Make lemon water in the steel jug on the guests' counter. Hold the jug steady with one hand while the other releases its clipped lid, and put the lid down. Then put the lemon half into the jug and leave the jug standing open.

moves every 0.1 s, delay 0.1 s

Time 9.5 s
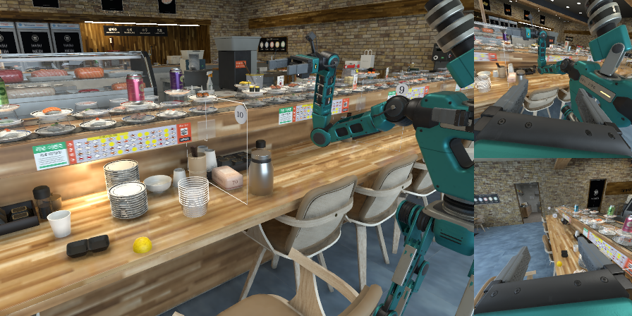C518 R533516528412507452452488587094e586584570 L618537426491509599600502509094e680577362

hold
Re504499505
Re510496513
Re514494518
Re514493517
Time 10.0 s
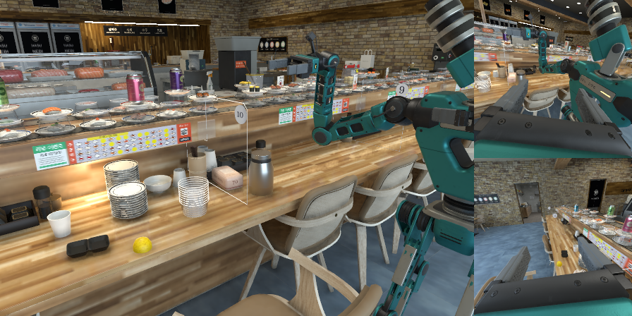C518 R533516528412507452452488587094e589584572 L618537426491509599600502509094e680577362

Re513493515
Re513493514
Re513493514
Re513492513
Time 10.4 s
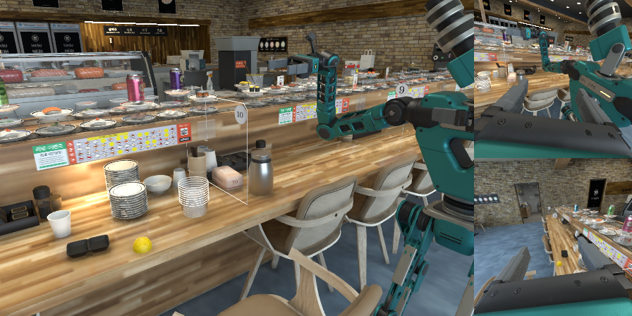C518 R533516528412507452452488587094e595580579 L618537426491509599600502509094e680577362

Re511492511
Re511492510
Re512492510
Re512492510
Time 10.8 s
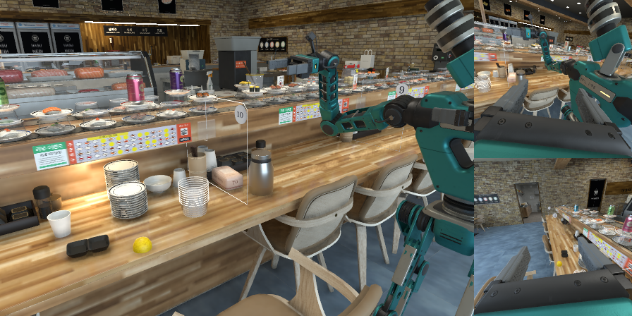C518 R533516528412507452452488587094e600577584 L618537426491509599600502509094e680577362

Re511492509
Re511491509
Re510492508
Re511491508
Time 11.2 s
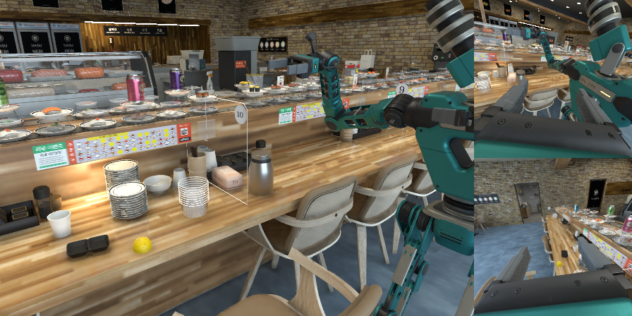C518 R533516528412507452452488587094e605573589 L618537426491509599600502509094e680577362

R500503499e513493508
R501514498498498502500e518507505
R501527496495496503500e525523503
R501540495493495505500e533532500
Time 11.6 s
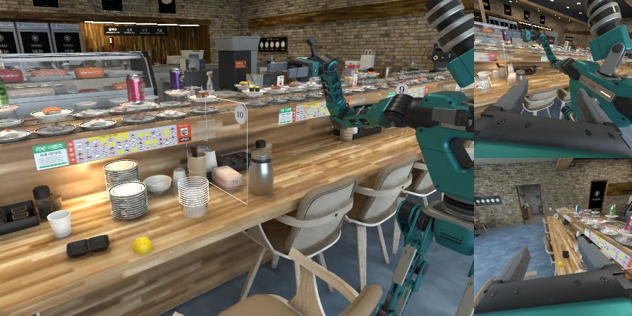C518 R533521527413504450450489586094e611572592 L619537426491509599600502509094e680577362

R502547493493494506500e539535498
R503549493492493506500e539532494
R503547493492493505500e536525493
R503542493493494504500e530516495
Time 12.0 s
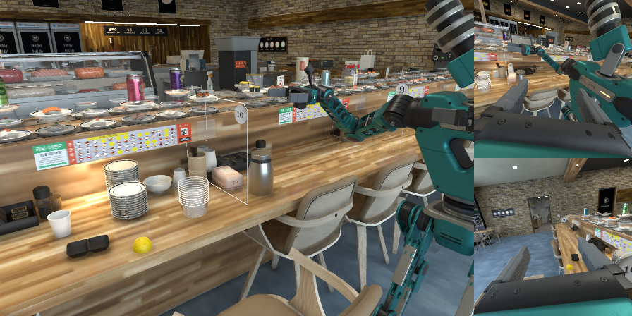C518 R534541524419491443443494582094e627586590 L618537426491509599600502509094e680577362

R502537494494494504500e523507498
R501537498495496504500e518521487
R500543502494499504500
R501545504494502503500
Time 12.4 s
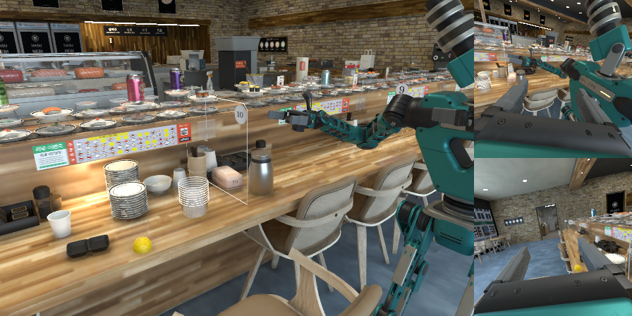C518 R535559523423480439438498579094e638594587 L618537427491509599600502509094e680577362

R501542509495507501500
R500537517497513498500
R498528521499516495500
R498518522500516495500e515459542
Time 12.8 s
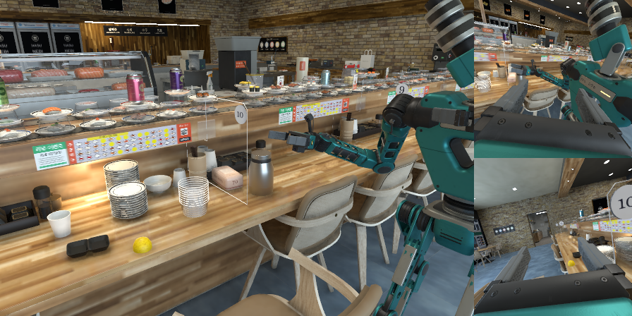C518 R535577528415476452450504587094e649614567 L618537426491509599600502509094e680577362

R499511519500514496500e501434562
R500509516500512496500e493439549
R500507516499512496500e493463525
R499508520500515495500e497482510
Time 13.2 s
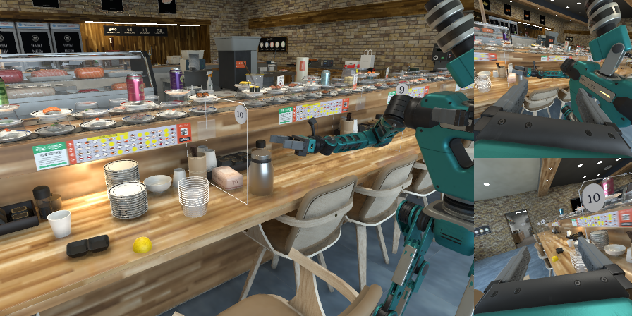C518 R535582536406482471469507595094e651592587 L618537426491509599600502509094e680577362

R498509522501517494500e499493504
R499509523500517494500e500501499
R500510524500517494500e501508496
R500510524501518494500e501514493
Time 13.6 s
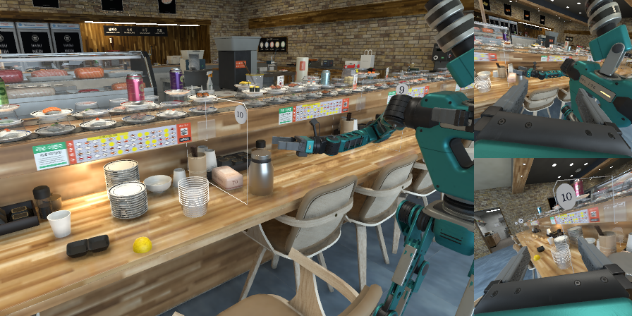C518 R534586546401491495495509599094e651588589 L618537427491509599600502509094e680577362

R501509523501518494500e499518490
R501509523500517494500e495514492
R501510523500517494500
R501509523500517494500
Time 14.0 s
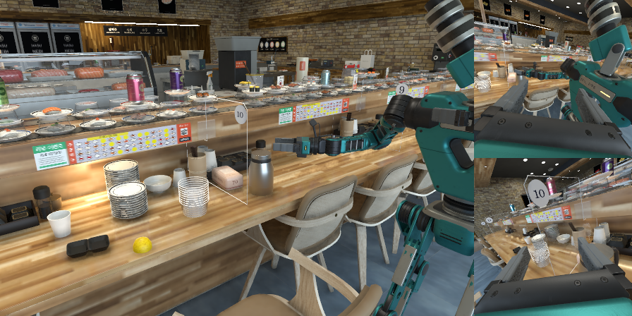C518 R535590556402500522522507597094e650594586 L618537426491509599600502509094e680577362

R502509524500518494500
R502510524500518494500
R501511523500517494500
R498516524501516494500
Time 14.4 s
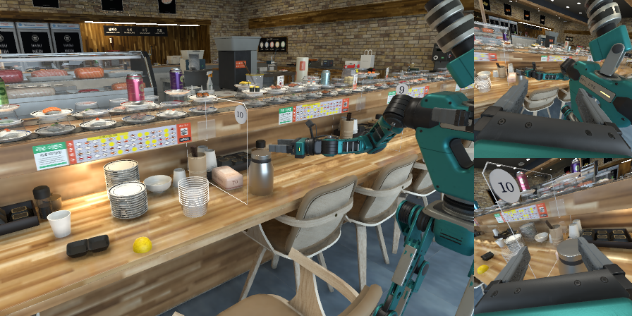C518 R536595567412509547548504588094e644598584 L618537426491509599600502509094e680577362

R495520523501514495500
R493521517500508497500
R493517511500503499500
R496509505
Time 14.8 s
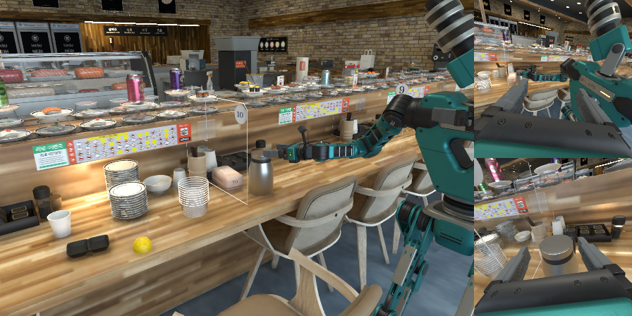C518 R534603576422514561562500579094e639602581 L618537426491509599600502509094e680577362

R499503501
hold
hold
R497501500499507500500
R495502501499514500500
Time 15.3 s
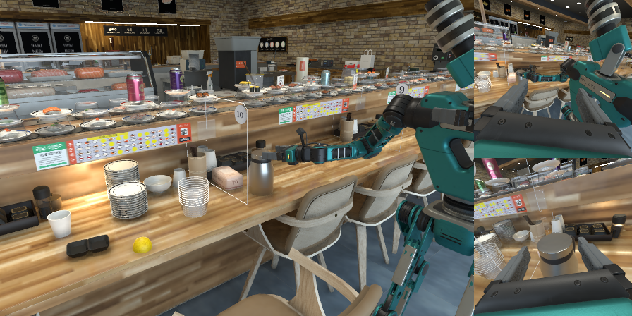C518 R533604576422514561562500579094e639602581 L618537426491509599600502509094e680577362

R493501500500516500500
R494501500501516500500
R494502500500517500500
R494503500500517500500
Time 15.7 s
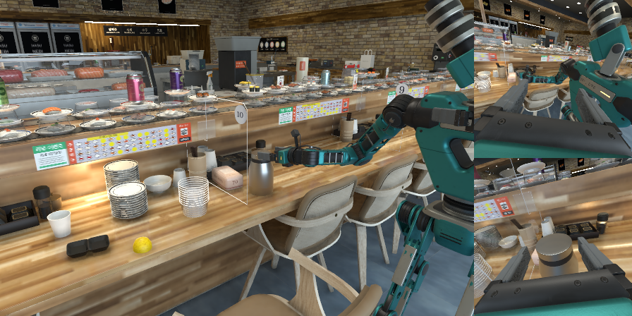C518 R531605577438514577578500562094e626608574 L618537427491509599600502509094e680577362

R493504503500515500500
R493506506500513500500
R492509511500508500500
R492513515
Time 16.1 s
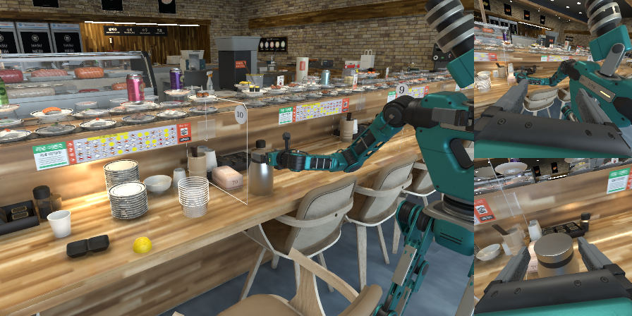C518 R528607578458513590591500542094e613612565 L618537427491509599600502509094e680577362

R494513515
R495512512
R496511508
R497510505
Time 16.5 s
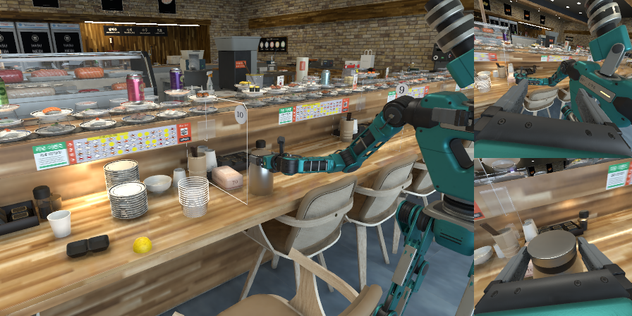C518 R525612584460514591592500540094e613611565 L618537426491509599600502509094e680577362

R499506503
R500503501
hold
hold
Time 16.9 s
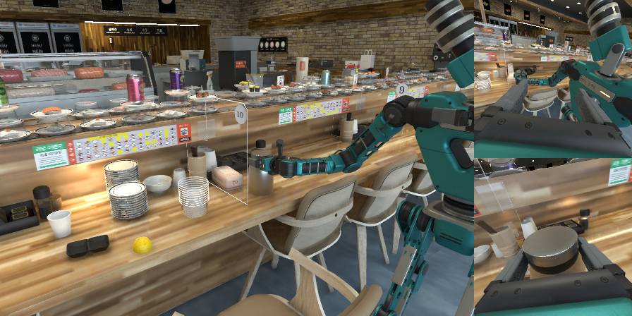C518 R524615586460514591592500540094e613612565 L618537426491509599600502509094e680577362

R500500500500500500460
R500500500500500500460
R500500500500501500460
hold
R500499500
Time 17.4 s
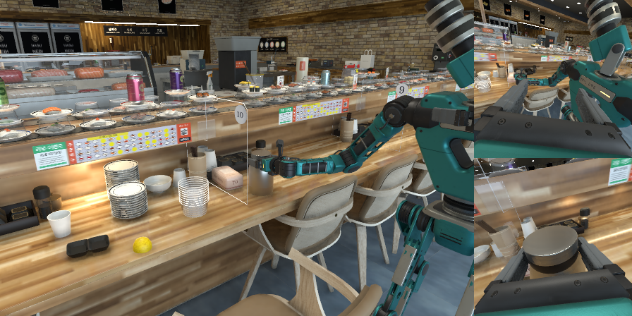C518 R524616586460514591592500540094e613612565 L618537426491509599600502509094e680577362

R500497500
R500494500
R500491500500500500500
R500490500500500500490
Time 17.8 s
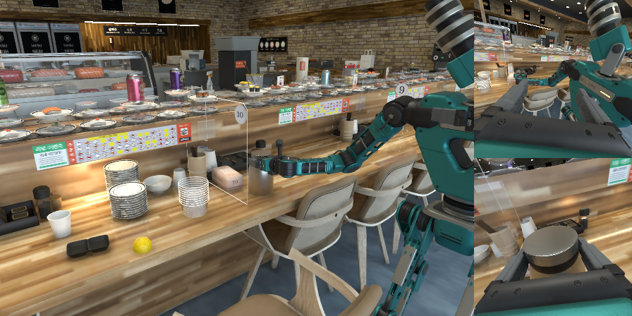C518 R524615586461514591592500540092e613612565 L618537427491509599600502509094e680577362

R500494500500500500460
R500496500500500501490
R500496499501500501490
R500497499501500501490
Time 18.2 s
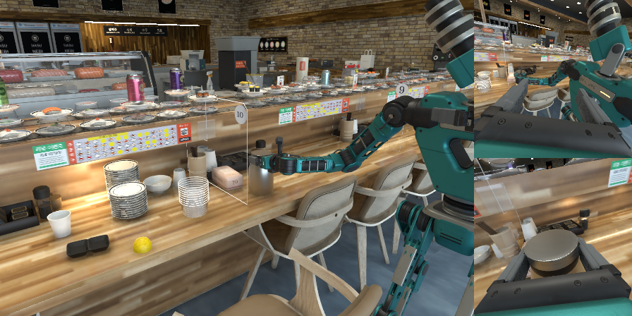C518 R524613586461515591592500540088e613611565 L618537427491509599600502509094e680577362

hold
hold
R501500500
R501502500501500500510
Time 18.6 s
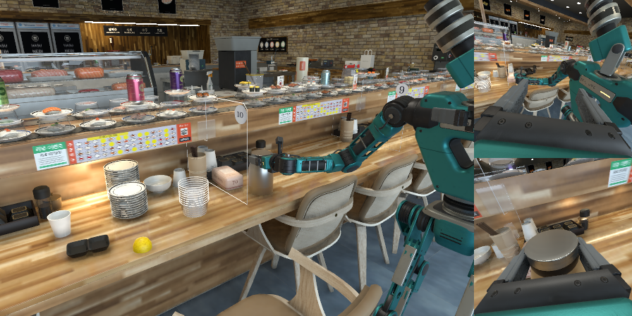C518 R524613586461515591592500540088e613611565 L618537427491509599600502509094e680577362

hold
hold
R500502500
R500500500
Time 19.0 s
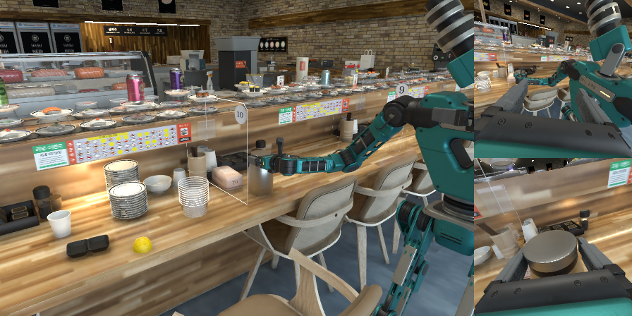C518 R524613586460514591592500540094e613611565 L618537427491509599600502509094e680577362

R500492500
R500483500
R500476500
R500473500
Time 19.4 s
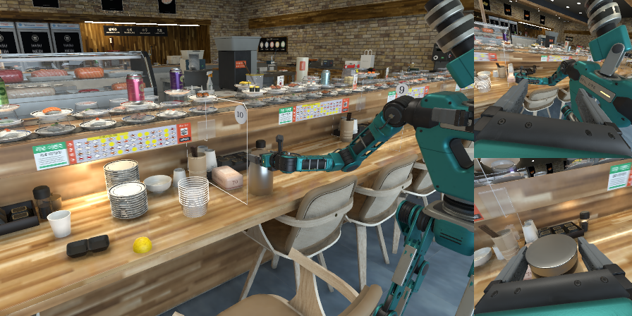C518 R524610586460514591592500540094e612610566 L618537426491509599600502509094e680577362

R500474500
R500478500
R500487500
hold
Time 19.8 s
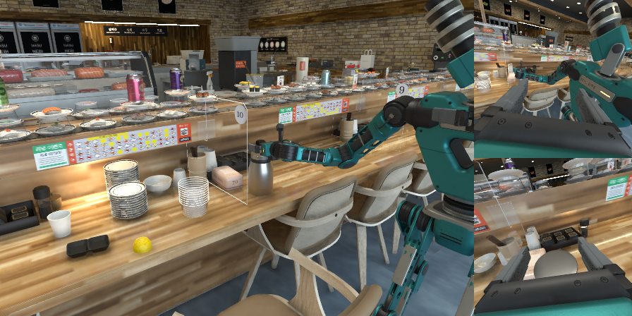C518 R524599586460514591592500540094e610608568 L618537426491509599600502509094e680577362

hold
hold
Re498491508
Re494479519
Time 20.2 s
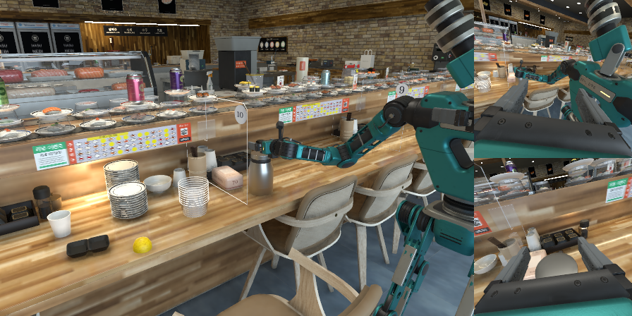C518 R524598586460514591592500540094e609607568 L618537426491509599600502509094e680577362

Re491471524
Re490467523
Re489465520
Re488465517
